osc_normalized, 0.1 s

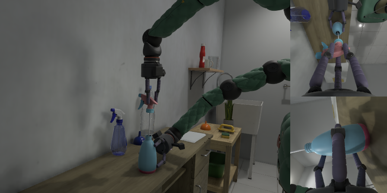R 628 152 66, 0 99 -14, 42 -13 -90, 91. L 635 157 296, -1 -2 -100, -89 -45 2, 26. Camera 219 910 395, 51 -86 -10, -86 -51 4

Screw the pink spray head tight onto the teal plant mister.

[0.000, 0.000, 0.000, 0.000, 0.000, 0.000, -0.51, 0.008, 0.004, -0.090, -0.023, 0.020, -0.008, 0.80]
